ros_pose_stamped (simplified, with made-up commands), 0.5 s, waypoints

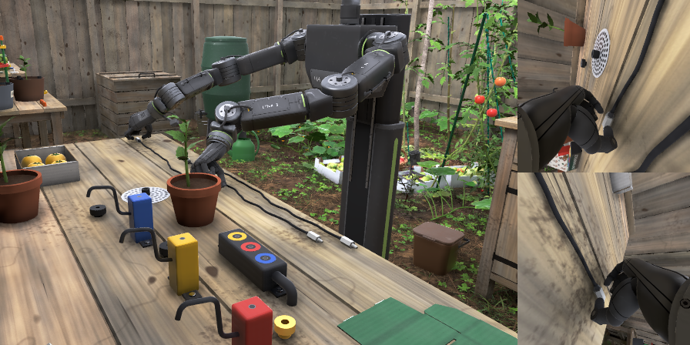R 697 -319 10, -2 -56 -83, 100 -3 0, 14, tips 14 21 91, 14 58 91, 5 37 63, -9 34 55, -18 33 50. L 713 271 9, 1 55 -83, -100 2 1, 15, tips 14 -20 91, 14 -58 91, 5 -36 63, -8 -34 56, -17 -33 50. Base. Camera 1161 1182 391, -51 -80 -31, -84 53 2
right_pose: {position: {x: 0.6966, y: -0.3193, z: 0.0098}, orientation: {x: 0.688, y: 0.665, z: -0.209, w: 0.202}}
right_gripper: {position: 0.0138}
right_thumb: {thumb_x: 0.0140, thumb_y: 0.0210, thumb_z: 0.0909}
right_index: {index_x: 0.0142, index_y: 0.0583, index_z: 0.0913}
right_middle: {middle_x: 0.0051, middle_y: 0.0365, middle_z: 0.0627}
right_ring: {ring_x: -0.0085, ring_y: 0.0341, ring_z: 0.0552}
right_little: {little_x: -0.0182, little_y: 0.0332, little_z: 0.0497}
left_pose: {position: {x: 0.7127, y: 0.2710, z: 0.0091}, orientation: {x: -0.670, y: 0.683, z: 0.205, w: 0.205}}
left_gripper: {position: 0.0146}
left_thumb: {thumb_x: 0.0140, thumb_y: -0.0201, thumb_z: 0.0909}
left_index: {index_x: 0.0142, index_y: -0.0582, index_z: 0.0913}
left_middle: {middle_x: 0.0051, middle_y: -0.0364, middle_z: 0.0627}
left_ring: {ring_x: -0.0083, ring_y: -0.0337, ring_z: 0.0560}
left_little: {little_x: -0.0173, little_y: -0.0326, little_z: 0.0502}
base: {forward: 0.0000, left: 0.0000, turn_left: 0.000}

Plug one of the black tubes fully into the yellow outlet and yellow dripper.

right_pose: {position: {x: 0.6954, y: -0.3192, z: -0.0019}, orientation: {x: 0.688, y: 0.665, z: -0.209, w: 0.202}}
right_gripper: {position: 0.0146}
right_thumb: {thumb_x: 0.0144, thumb_y: 0.0197, thumb_z: 0.0903}
right_index: {index_x: 0.0135, index_y: 0.0582, index_z: 0.0914}
right_middle: {middle_x: 0.0051, middle_y: 0.0366, middle_z: 0.0628}
right_ring: {ring_x: -0.0086, ring_y: 0.0342, ring_z: 0.0552}
right_little: {little_x: -0.0180, little_y: 0.0333, little_z: 0.0496}
left_pose: {position: {x: 0.7121, y: 0.2712, z: -0.0032}, orientation: {x: -0.670, y: 0.684, z: 0.204, w: 0.205}}
left_gripper: {position: 0.0143}
left_index: {index_x: 0.0135, index_y: -0.0582, index_z: 0.0914}
left_middle: {middle_x: 0.0051, middle_y: -0.0364, middle_z: 0.0628}
left_ring: {ring_x: -0.0085, ring_y: -0.0343, ring_z: 0.0559}
left_little: {little_x: -0.0173, little_y: -0.0325, little_z: 0.0505}
base: {forward: -0.0002, left: -0.0001, turn_left: 0.000}
